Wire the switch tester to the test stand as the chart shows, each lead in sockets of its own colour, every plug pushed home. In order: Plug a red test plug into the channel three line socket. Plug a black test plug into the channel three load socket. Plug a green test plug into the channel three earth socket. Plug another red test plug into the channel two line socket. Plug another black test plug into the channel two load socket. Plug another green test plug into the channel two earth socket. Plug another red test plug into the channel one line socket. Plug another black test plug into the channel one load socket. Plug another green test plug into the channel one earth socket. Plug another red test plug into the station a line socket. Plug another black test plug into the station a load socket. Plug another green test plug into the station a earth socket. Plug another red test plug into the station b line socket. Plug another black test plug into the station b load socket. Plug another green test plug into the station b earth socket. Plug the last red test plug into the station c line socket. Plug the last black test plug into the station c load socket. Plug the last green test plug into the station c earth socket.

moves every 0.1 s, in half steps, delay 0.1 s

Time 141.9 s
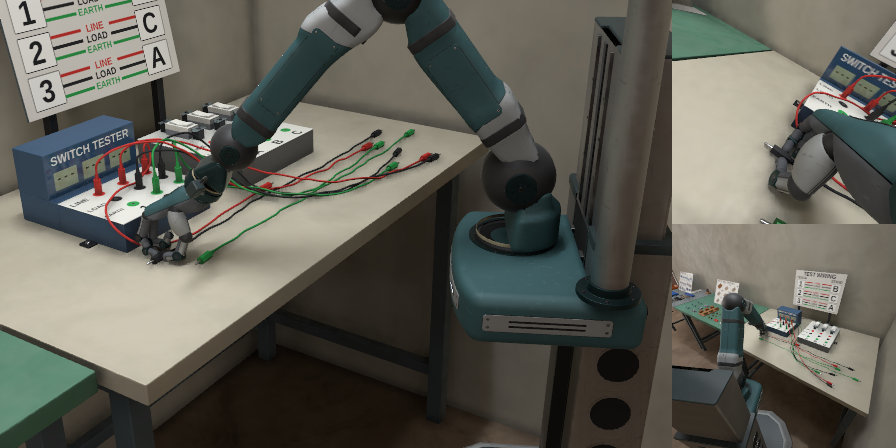C526 R427667568489596473412503547002t517534606i518559608m506543574e523556565

Rt501511494i502489494
Rt501512494i502489495m500500497
Rm500500497
Rm500500497
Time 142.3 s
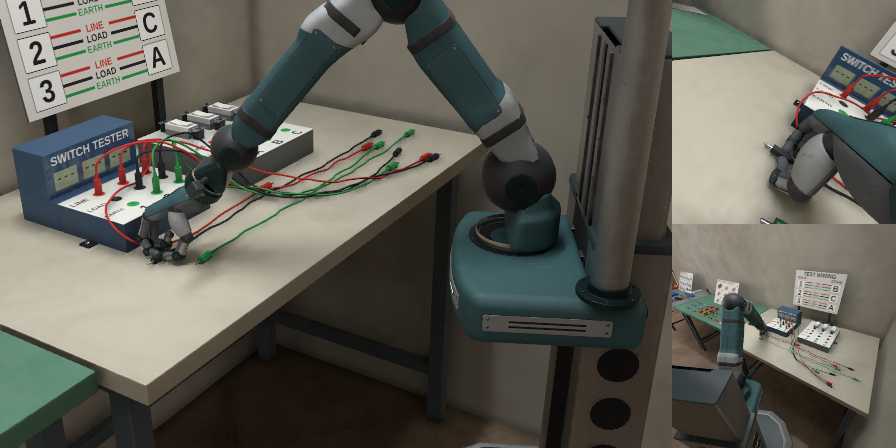C526 R427667568489596473412503547000t518535605i519558606m506543571e523556565

Rt501510496m500500497
R500500500t500507497i501492497m500500497
R498470502502496502500t500504499i501495499
R495438505507492503500t500502500i500497500m500501499
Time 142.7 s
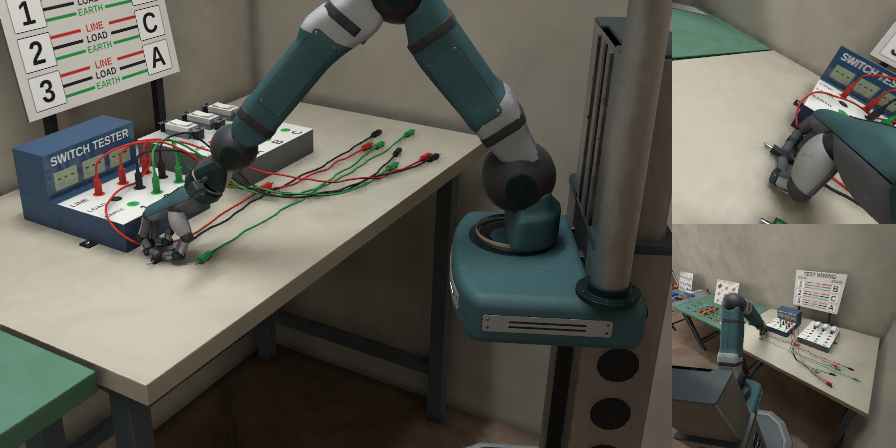C526 R427666568489596473412503547000t518535605i519557607m506543567e525555565

R490424512515484505500t500503499i500496499m500500501
R485430517522478508500i501495498
R481442520524476509500t500505498
R481454520524478509500t500506498i501494497m500501499
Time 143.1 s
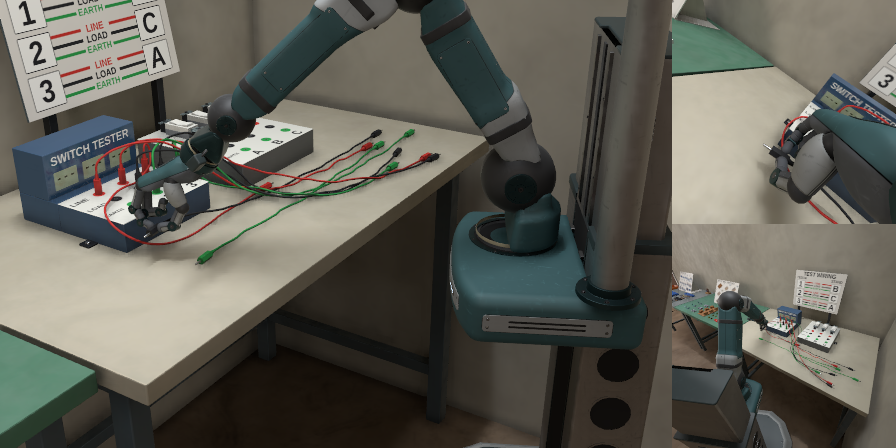C526 R425651572487598484406493535000t518535606i518557608m506543567e531551565

R483464520524478509500m500501498
R483470520526478509500t501507497i501493496
R483476520526478509500i502492496m500500498
R483480520528478509500t501508496m500500498
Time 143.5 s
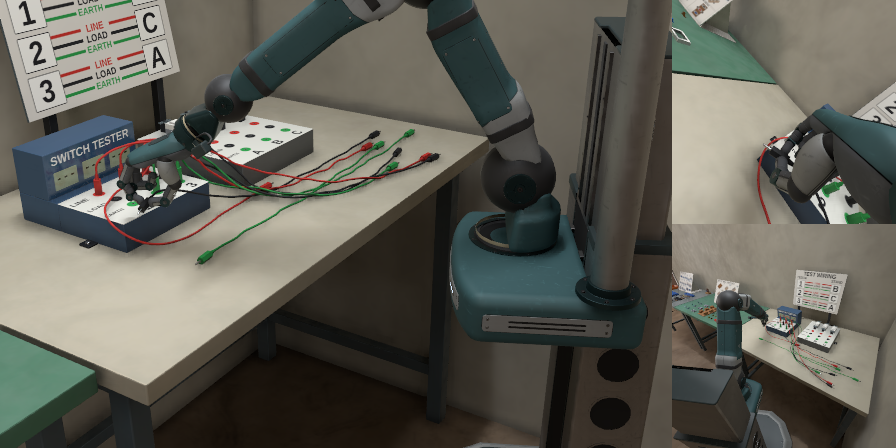C526 R421643576482598501403482516000t518535606i518557608m506544566e533550565

R483482520528480509500
R483484520528480509500
R483486520528482509500
R483488520528482509500
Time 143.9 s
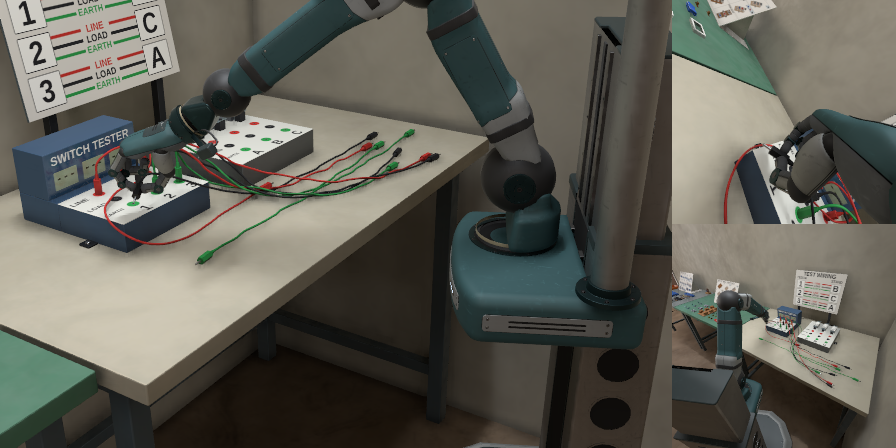C526 R417640581474595518403474495000t518535606i519557608m506544564e533550566

R485490519530482508500
R485492519530482508500
R486492521530484506500
R484494522530484506500i501492495m500501499
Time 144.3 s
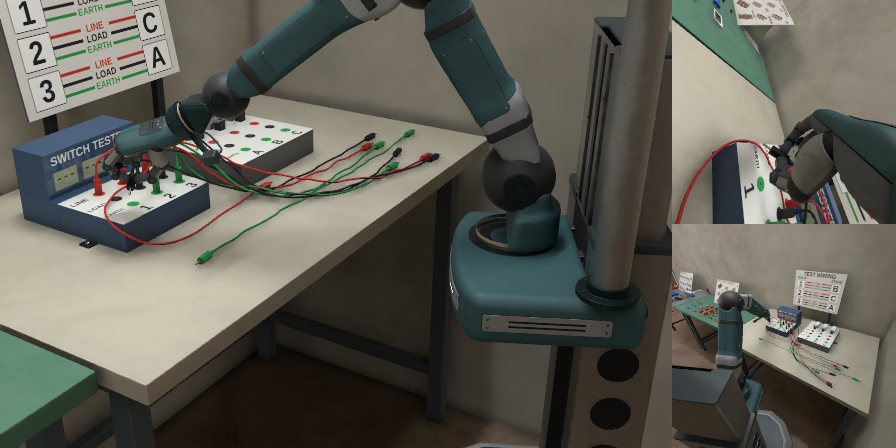C526 R413637586465587535407472476000t518535606i519557608m506544564e531551567

R483496520532484508500
R485498519532486508500
R486500521532486506500
R484500522532488506500
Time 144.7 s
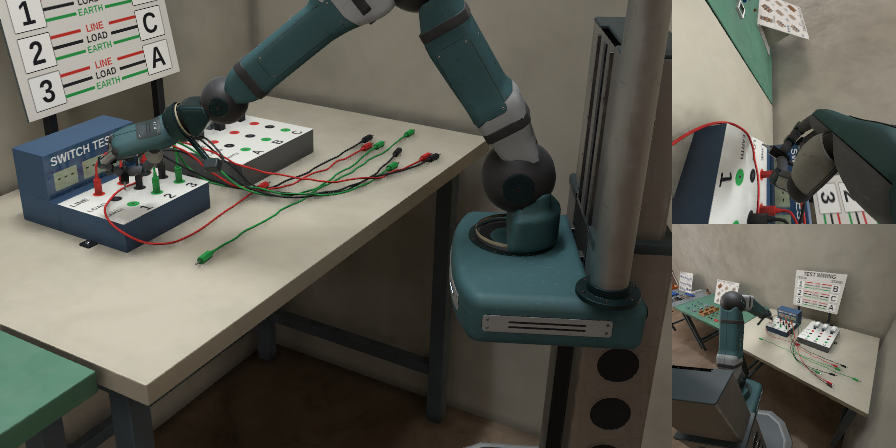C526 R409636591456575550412475459001t518535606i520557608m506545563e529552568

R483502520532488508500
R485504519534488508500
R486504521534488506500
R484508522534490506500
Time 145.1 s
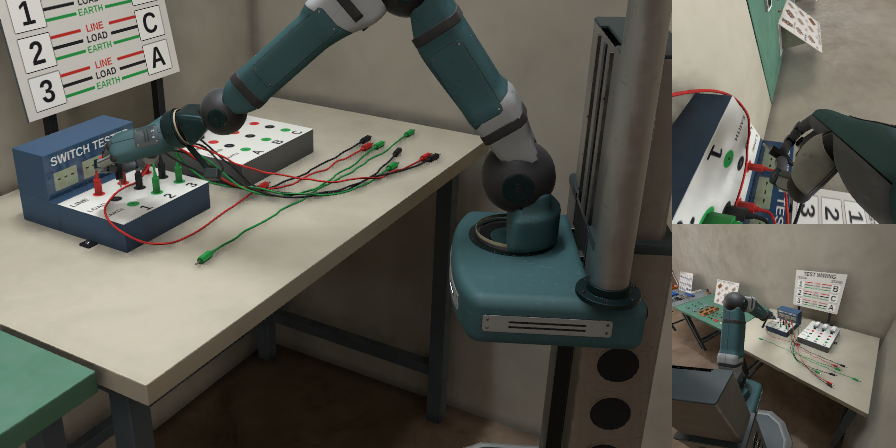C526 R405636596447558562418483446001t518535606i520557608m506545563e525555569

R484510522534490506500
R484514522534492506500
R485522519530494506500
R489530516525494505500
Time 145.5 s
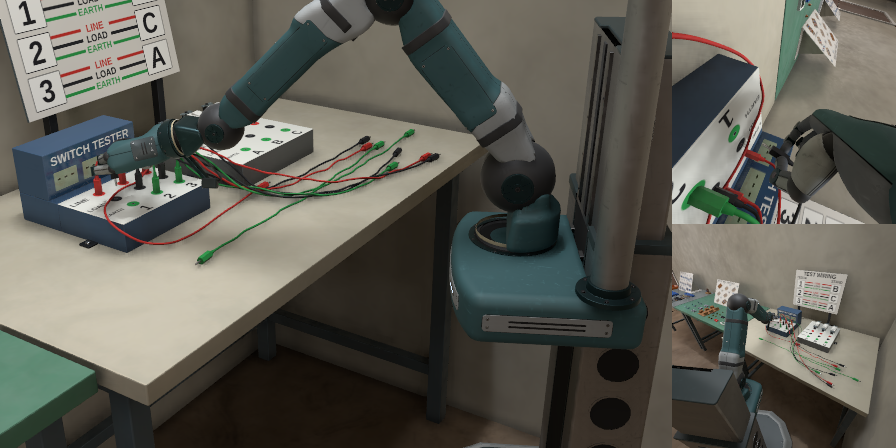C526 R401638601441539571422495437001t518536606i520557608m506545563e519559571

R494520509517498503500
hold
R500500500500500500500
R500500500
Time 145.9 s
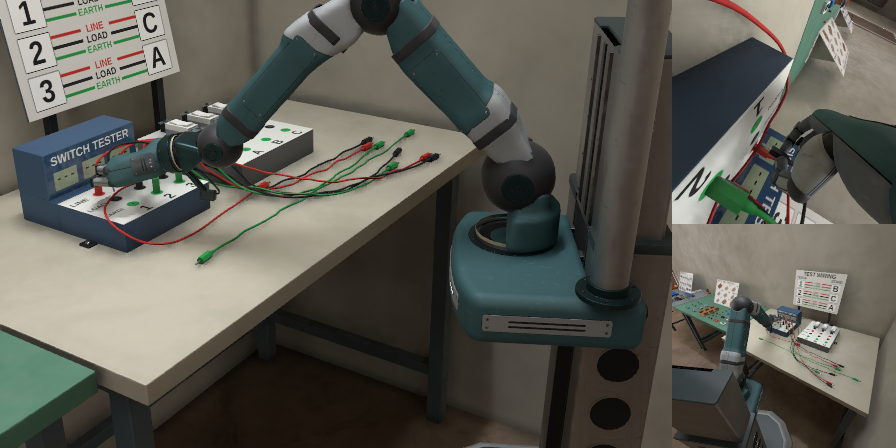C526 R400641603439530573423500436001t518536606i520557608m506545563e517561571

hold
R506502499
R509506496
R506510497
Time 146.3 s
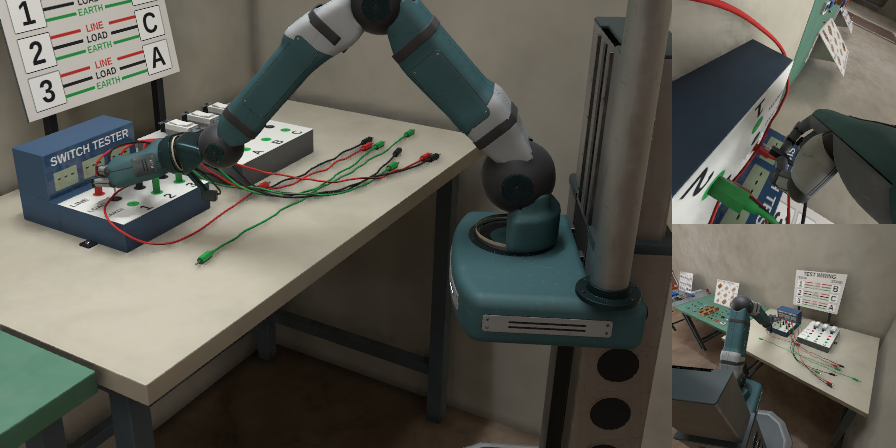C526 R401641603439531573423500436001t518536606i520557608m506545563e517561571

R500512500
R490510502
R482506503
R478502502
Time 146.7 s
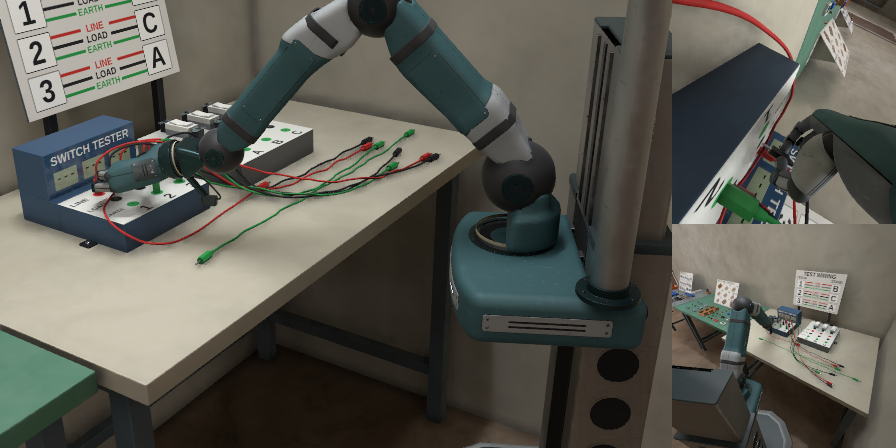C526 R399643603439531573423500436001t518536606i520557608m506545563e515563572

R478500502
R494496499
R510494498
R518490497
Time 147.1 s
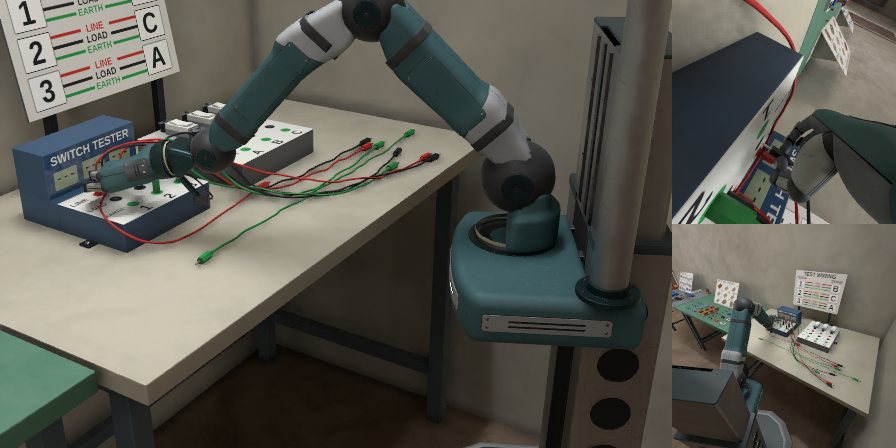C526 R398643603439531573423500436001t518536606i520557608m506545563e515563572

R516490499
R510492500
hold
Rt502508496
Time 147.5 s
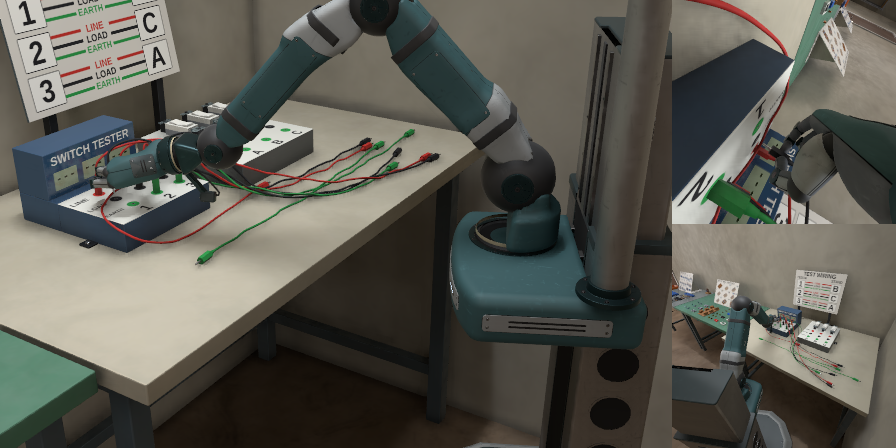C526 R400641603439531573423500436001t518536606i520557608m506545563e517561571

hold
hold
hold
R502504500
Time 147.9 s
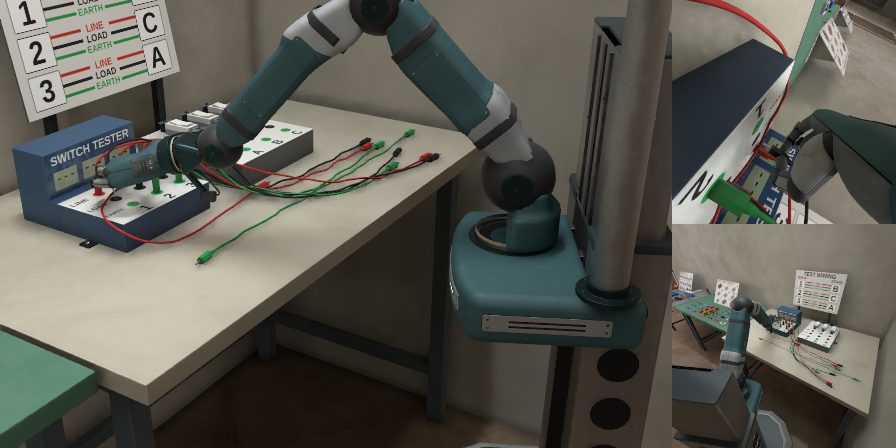C526 R400641603439531573423500436001t519535606i520557608m506545563e517561571

R504508499
R504510499
R502510500
R500510500
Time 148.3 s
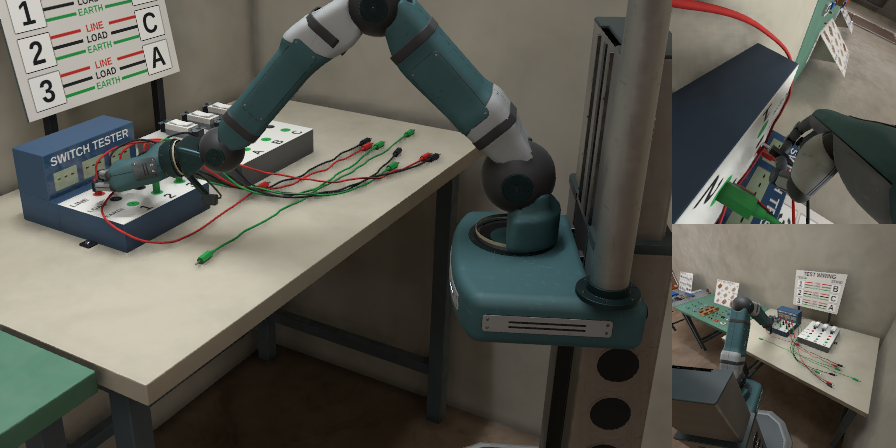C526 R401643603439531573423500436001t519535606i520557608m506545563e516562571

R500508500
R502506498
R501506496
R503508493
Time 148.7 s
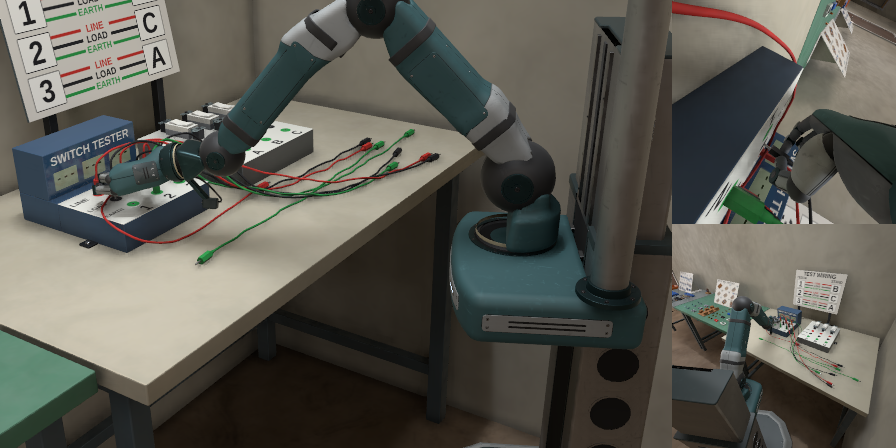C526 R401645602439531573424500436001t518535606i520557608m506545563e515562571

R503508495t502510495i501490494
R502506498500500498500t502512494i501489493
Rt503514493i502487492
Rt504515491i503486491
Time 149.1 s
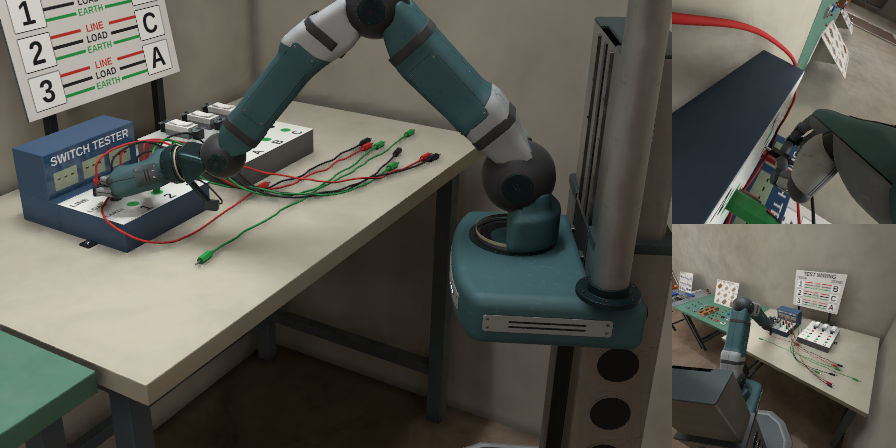C526 R401645602439531573424500435001t517535606i518557608m506545563e515562571

Rt504517490i504484490
R500504498t504519488i504483488
R500510498i504482488
R502518500500500498500t504520488i504482487
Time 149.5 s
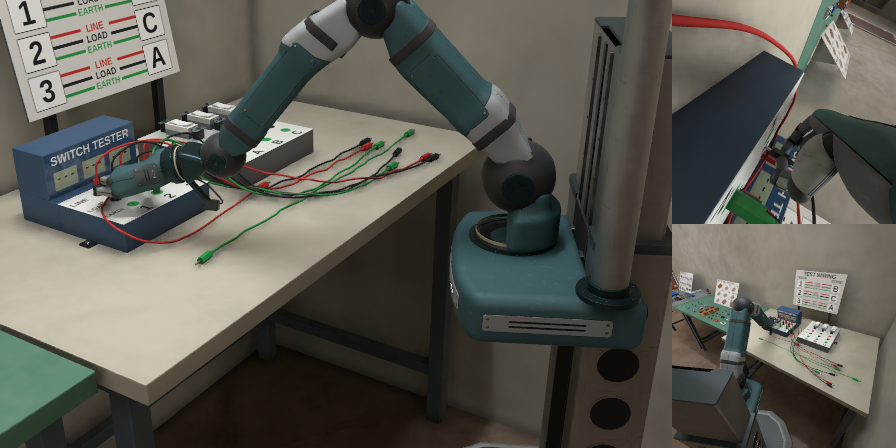C526 R401646602439531573424500435001t517536606i518557609m506545563e515563571

R500520500497500496500
R500522500
R500526500497500496500
R502530500
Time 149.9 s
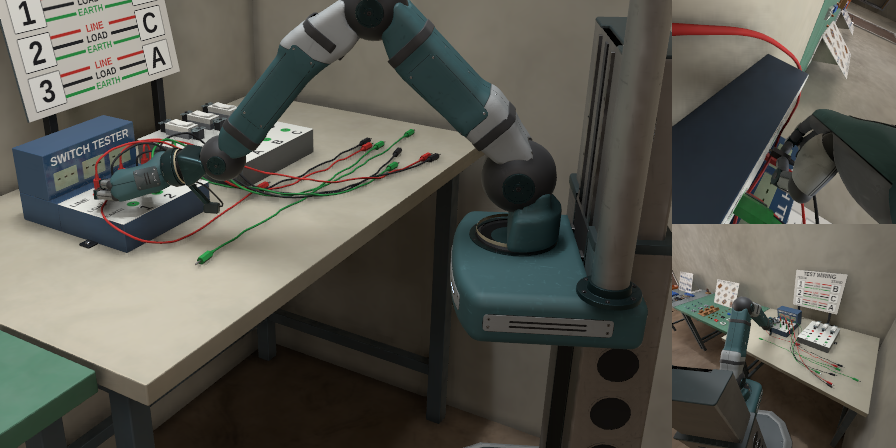C526 R401648602439533572424500436000t516536606i518557609m506545563e514564572

Rt504519488
hold
R500520500500500498500
hold
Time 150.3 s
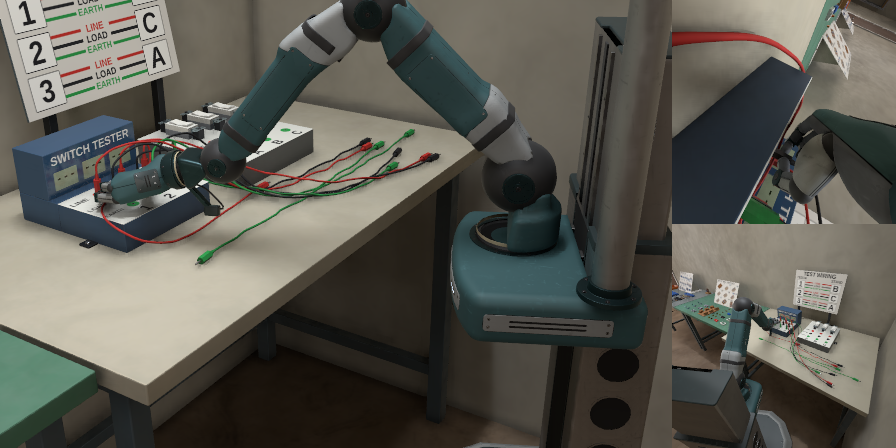C526 R401648602439533572424500436000t515536606i518557609m506545563e514564572

R500518500t504515492i503485490
R500510500t501505497i501495497
R500500500t500499500i500501500
R500498500t500496500i499503500
R500498500t500495501i499505500
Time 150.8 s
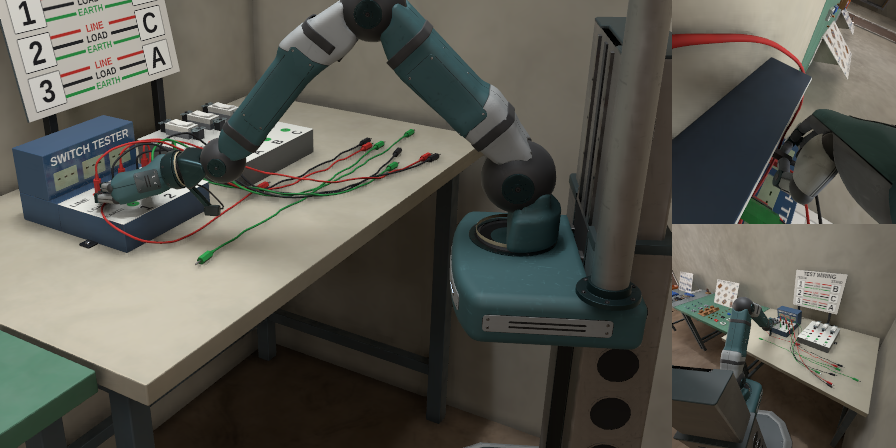C526 R401648601439533572424500436002t514535606i518558609m506545563e514563571

R502496498t500487501i498515499m500499505
R507494493t502490501i499512499m500498507
R517490482500498500500t502493501i499507499m500498507
R523482473500496500500t502499500m500500506
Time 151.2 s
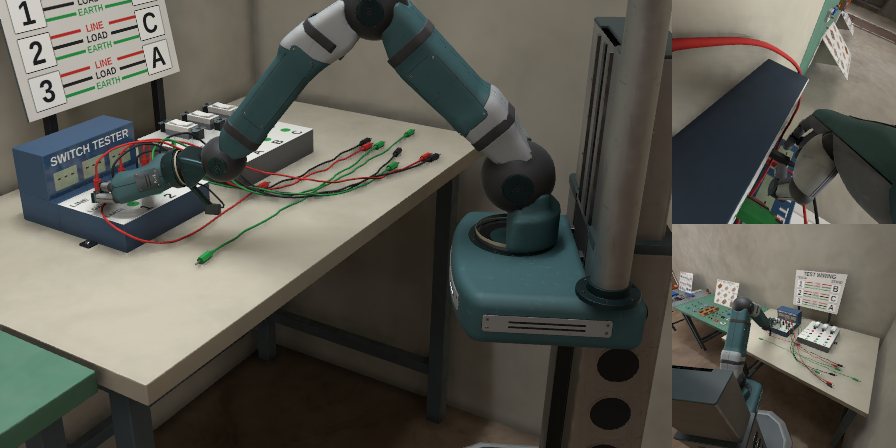C526 R403647600439533572424500435019t515524607i517571608m506544568e516562570

R528470468500496500500m500500505
R530462468500496500500t501500499
R520474478
hold
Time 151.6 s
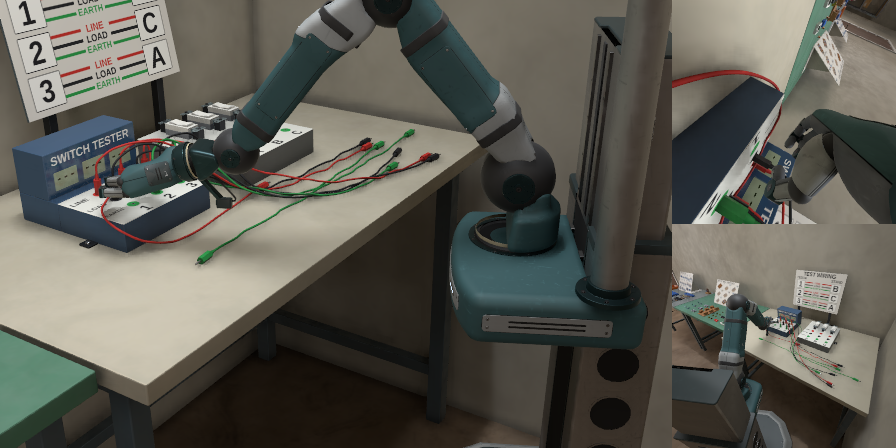C526 R409641593436533570426500433019t517523606i517571608m506543574e523556568

R500502500500500500500
hold
R502498500498500498500
R511484494487504496500
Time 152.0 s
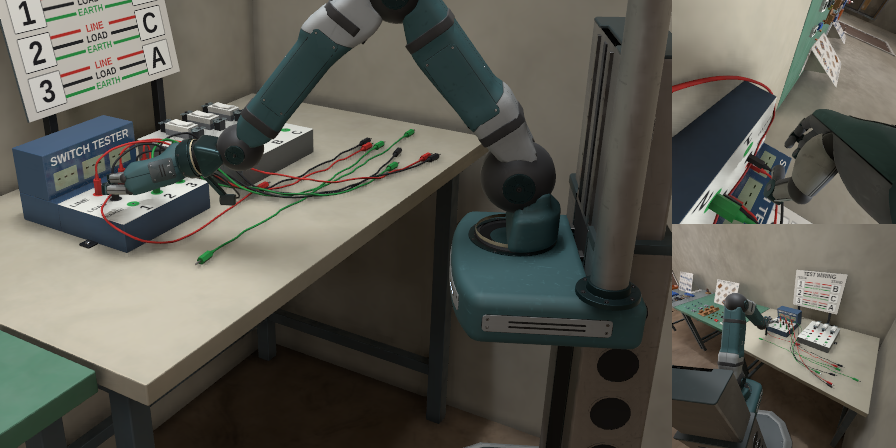C526 R409641593436533570426500432019t517523606i517571608m506543574e523556568

R522472488474506493500
R528474484468510492500
R528484484466510492500
R528492484466512490500
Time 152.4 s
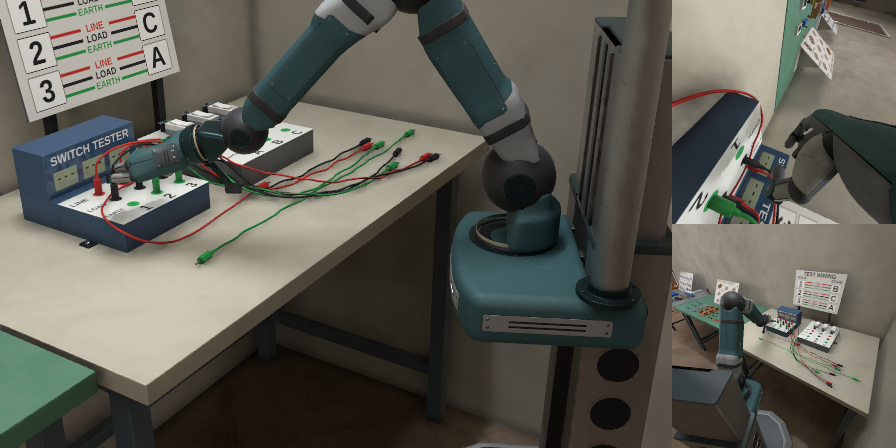C526 R414637590442549565423491437019t517523606i517571608m506543574e532551566

R528496484466512490500
R528498486467514490500
R528498486467514490500
R528500484467516490500
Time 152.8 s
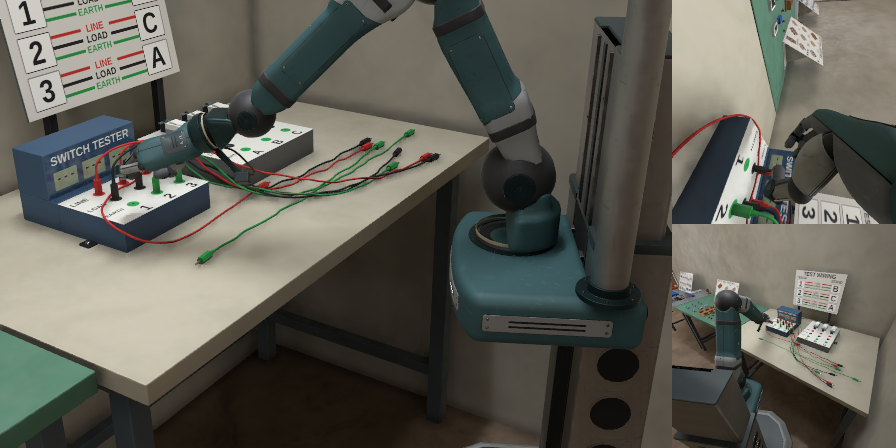C526 R420637587452569555416482449019t517523606i517571608m506543574e538548565

R528502484467516490500
R526504487469516490500
R526506487470516492500
R526506487470518492500
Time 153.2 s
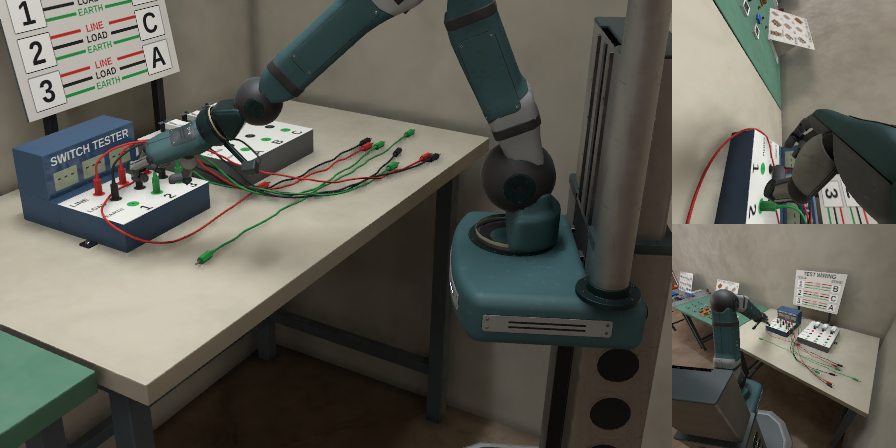C526 R427638583463583542409478465019t517523606i517571608m506543574e542546564

R528508486469518490500
R528510486471520489500
R528510486471520489500
R528512486471520489500
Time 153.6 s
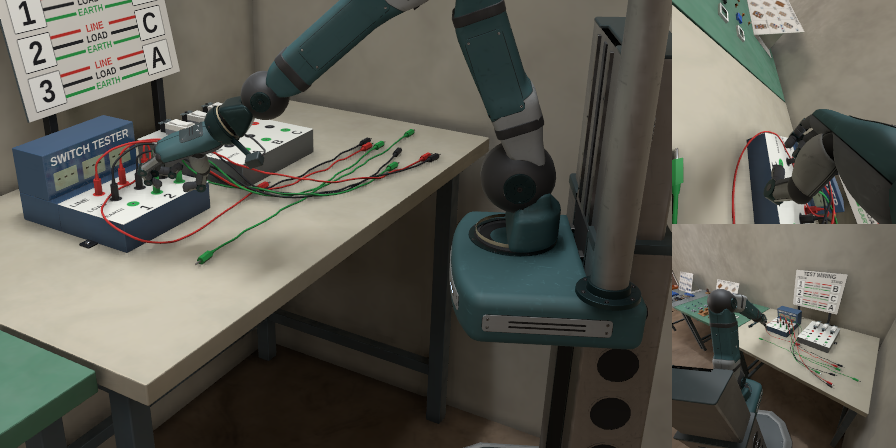C526 R433640579475593526404478484019t517523606i517571608m506543574e546545564

R528514486473522489500
R528516486473522489500
R526520487474522491500
R526524487474524491500
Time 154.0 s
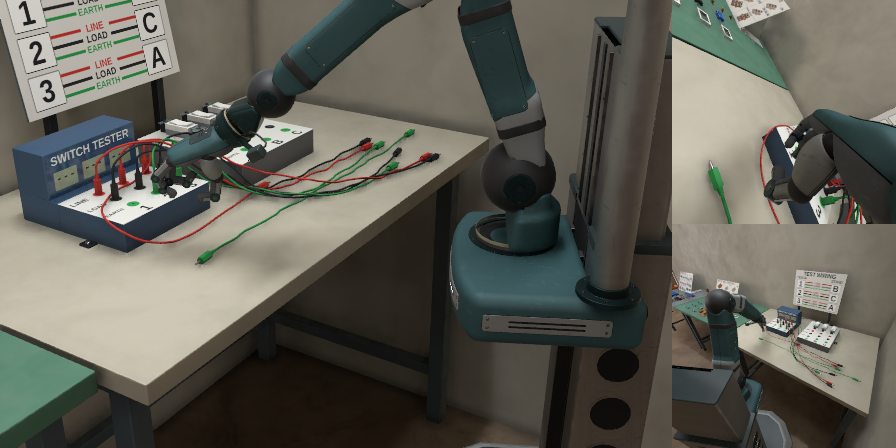C526 R440644575485598509401484504019t517523606i517571608m506543574e547544563

R528526486475524489500
R530532486475524489500
R528540488477524488500
R524556489480522490500
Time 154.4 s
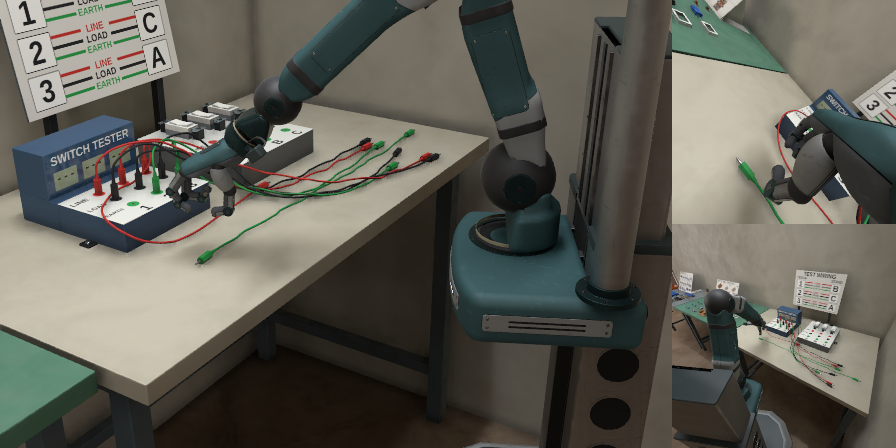C526 R447650571493599492403495525019t517523606i517571608m506543574e547544563

R518564490484518493500
R511542496
hold
R502500500500500500500
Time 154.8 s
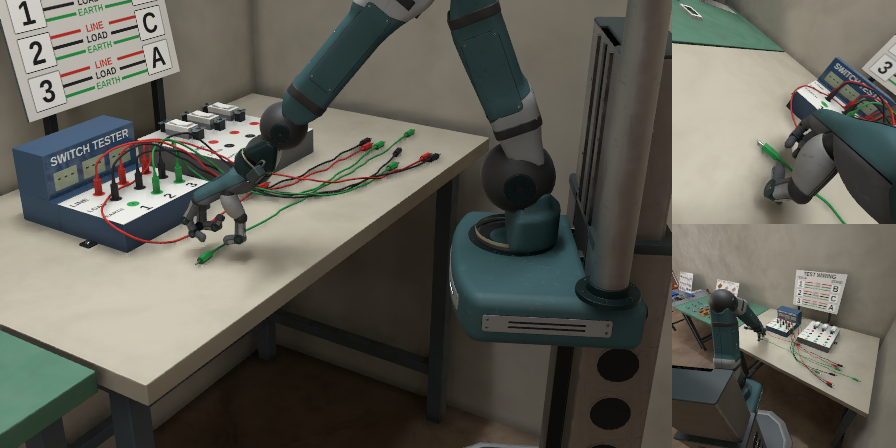C526 R450660570496599483406502535019t517523606i517571608m506543574e542546564

hold
R496504499t501505500i501495500
R485518497498502500500
R474532493496504499500t500504500i500495500
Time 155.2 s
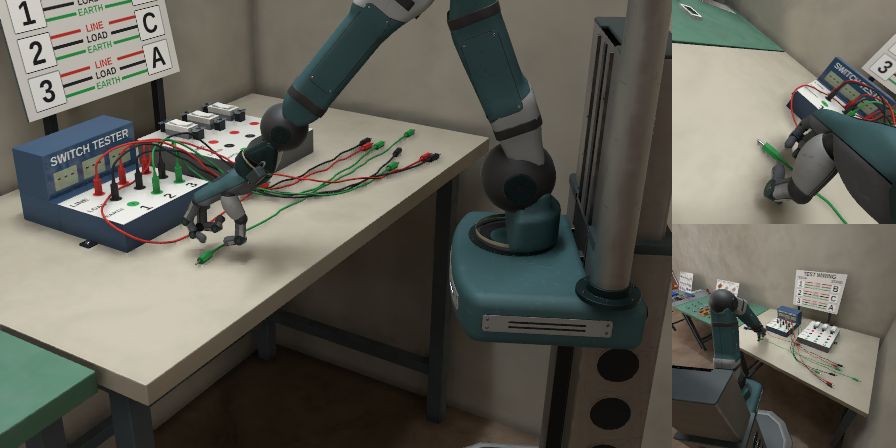C526 R450661569496598483406502535016t517525606i517569608m506543574e540547564

R478534494496504501500t500502500i501495500
R493528497i501495500
R500516500t500502500i501495500
Rt500503500i500495500
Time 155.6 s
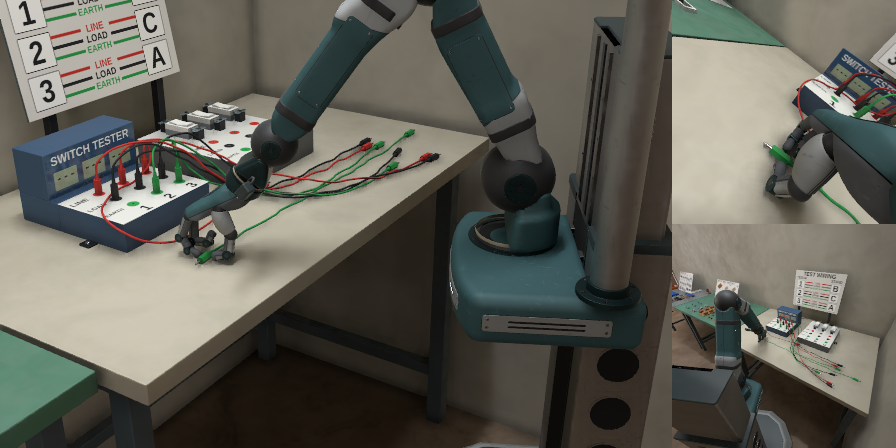C526 R446667568495598481407502537009t518528606i518562607m506543574e534549564

Rt500504500
Ri500496501
Rt500504501i500496501
Rt500499500i500501500
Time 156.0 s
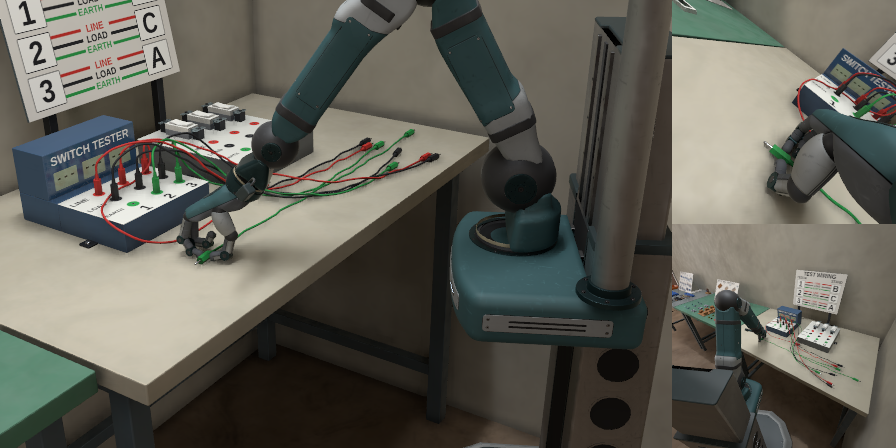C526 R446667569495598481407502537004t518532606i518558607m506543574e534549564

Rt500504498i500497498m500500499
Rt501508496i502493496m500500497
Rt501511495i502490495
Rm500500497
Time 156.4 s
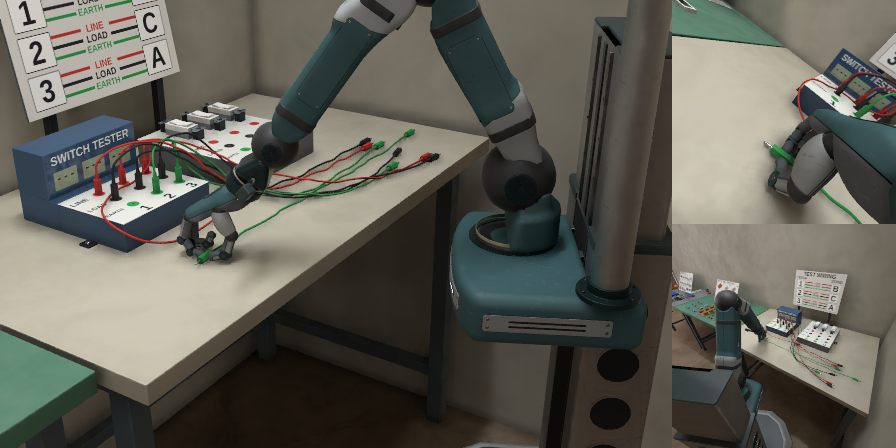C526 R446667569495598481407502537002t518534605i519557606m506543572e534549565

R500500498t501513494i502487494m500500497
R498470500504496499500t501514493i502486493m500500497
R493436505507492503500t501515493i503485492m500500497
R486422511514484507500m500500497
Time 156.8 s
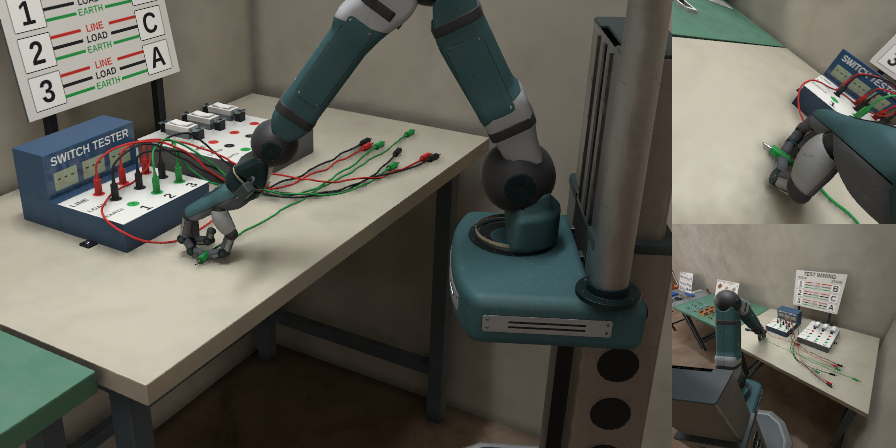C526 R445663569495598483406502535000t518535605i519556607m506543569e539547564

R478426514520478508500t501510495i502489494m500500497
R473442518524476509500t500507497i501492496m500500497
R475454517525476511500m500500497
R475464517525478511500t501507497
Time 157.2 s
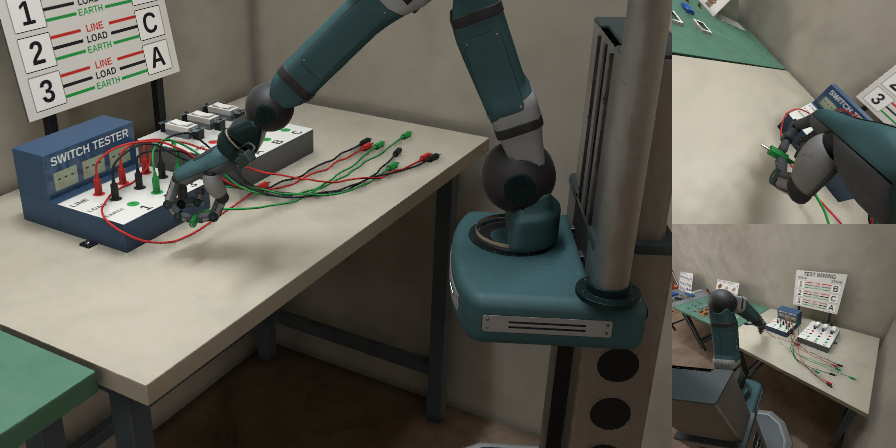C526 R441649573490599497402491519000t517535606i521556608m507544565e544545564

R475470517524478509500m500501498
R475476519526478509500
R475478519527478511500m500501499
R477482517527480511500
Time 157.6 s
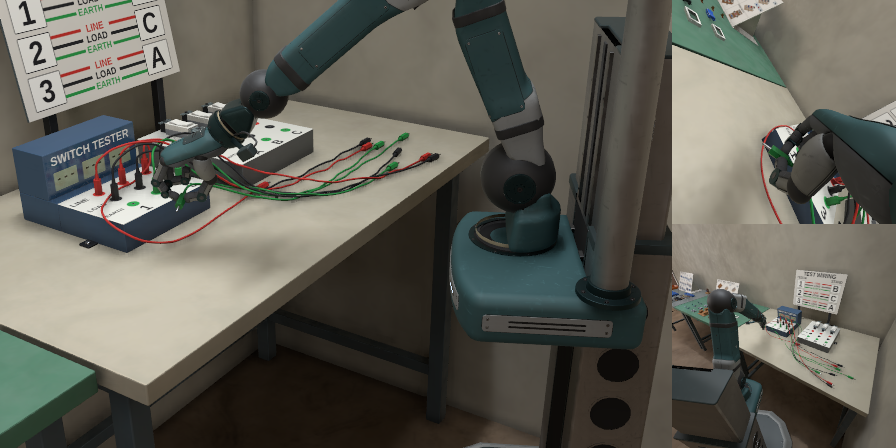C526 R435642577482597514402482499001t518535606i518556608m507544563e544545564

R477486517529480511500
R477488517529480511500
R477488517529482511500
R477490517528482509500
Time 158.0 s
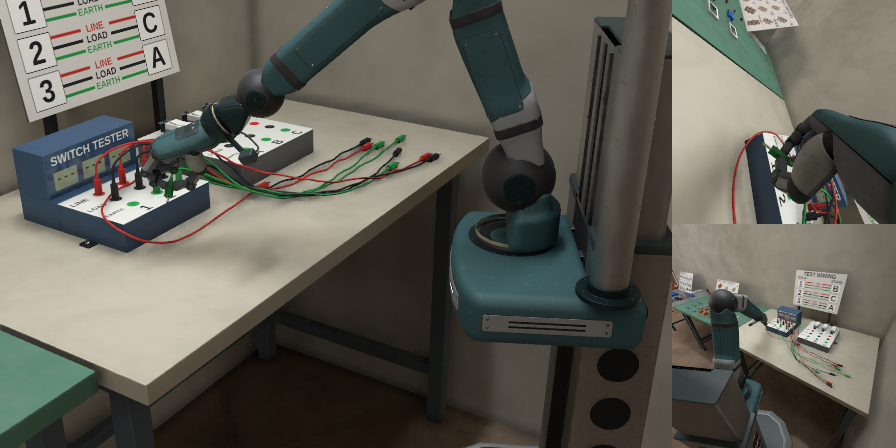C526 R429639582471591531405476480001t518535606i518556608m507545562e543546564

R475492517530482508500
R477494517531484510500
R477496519531484510500
R477498519532484508500
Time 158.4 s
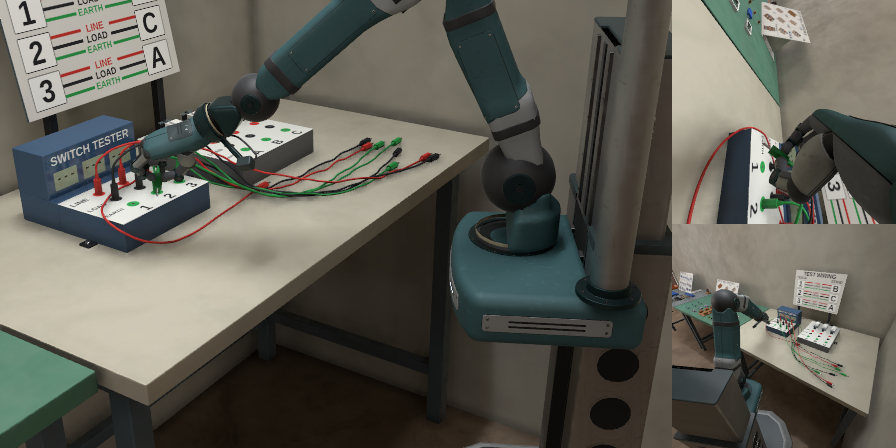C526 R423636586460579546411477462001t518535606i518556608m507545562e539547565

R477500519532486508500
R477502519533486510500
R477504517533488510500
R475504517532488508500
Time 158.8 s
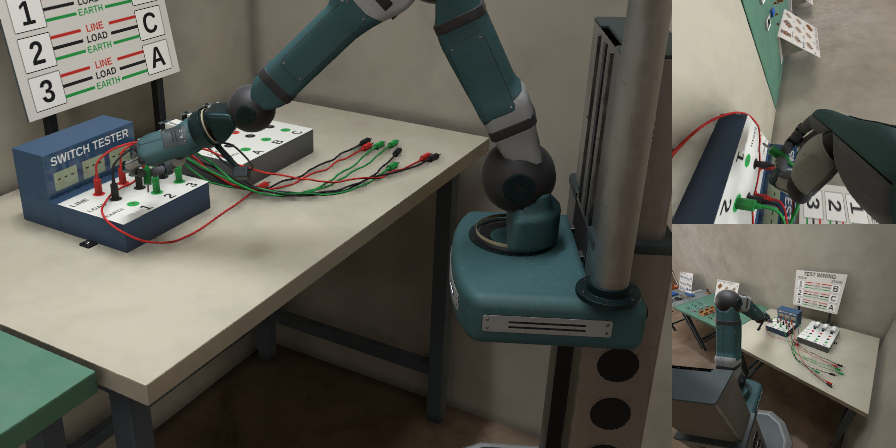C526 R418636590449563559417483447001t518535606i518556608m507545562e534549566

R475506519532490508500
R477512519532490508500
R477514519532492508500
R479522516532492508500
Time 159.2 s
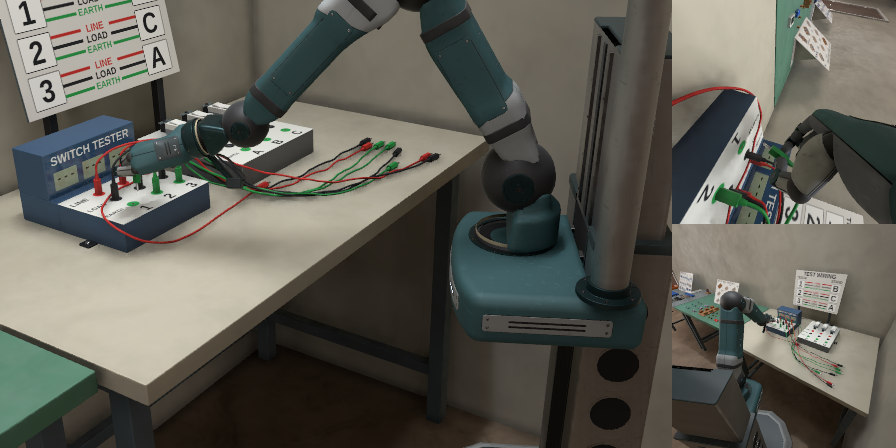C526 R412637595441545568422492438001t518535606i518556608m507545562e527553568

R482530514526494507500
R489522508515496503500
hold
hold
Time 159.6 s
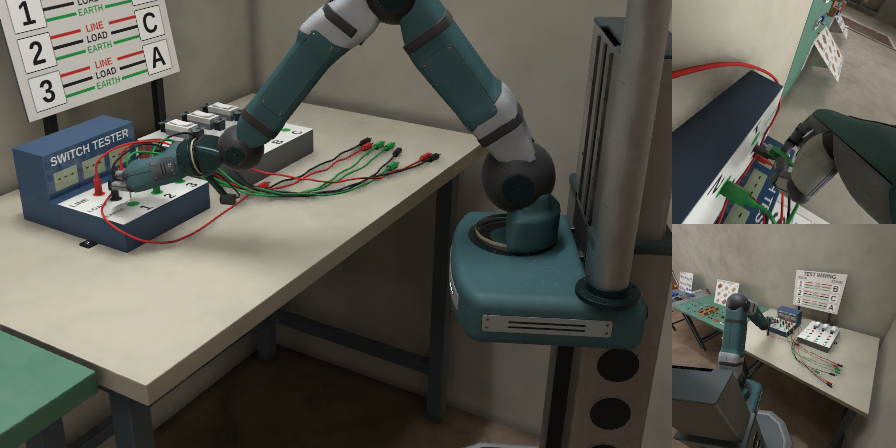C526 R409641598437531571425500434001t518535606i518556608m507545562e522557569

hold
hold
R502504500
R504510499
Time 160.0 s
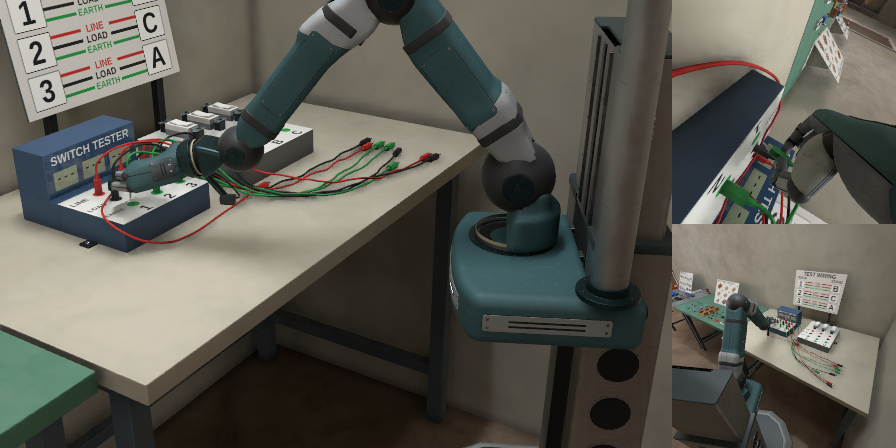C526 R409641597437531571425500434001t518535606i518556608m507545562e522557569

R502512498
R502510498t501506497i502492494
R502510500
R500508500
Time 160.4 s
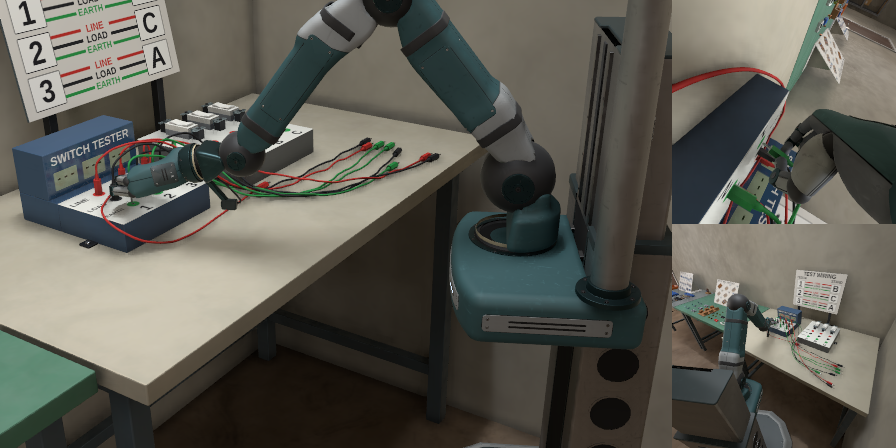C526 R409644597437531571425500434001t518534606i519556608m507545562e521558569

R500506498
R501506496
R501508494
R501508494t501508497i502490494
